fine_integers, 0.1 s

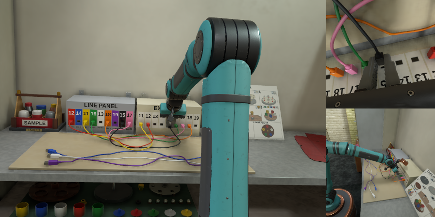R 840 -115 66, 58 -9 -81, 17 99 0, 14. Camera -344 260 381, 94 -27 -19, -26 -96 6
83982,-11529,6636,2126,25102,-624,1385

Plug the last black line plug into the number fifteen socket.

84241,-11516,6601,2131,25105,-626,0
